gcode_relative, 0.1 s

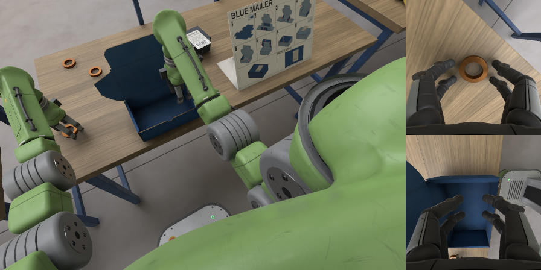R 530 -180 916, 0 0 -100, -100 0 0, 34, tips 18 -25 146, 18 25 147, -18 25 147, -18 -25 146. L 658 246 818, 0 0 -100, 82 57 0, 67, tips 19 41 146, 18 -41 147, -18 -42 146, -18 42 147. Base. Camera 91 -30 1478, 40 -22 -89, -48 -88 0

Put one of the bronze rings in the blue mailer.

T1 G91 G1 X0.0 Y0.0 Z0.0 A0.0 B0.0 C0.0 S34.1
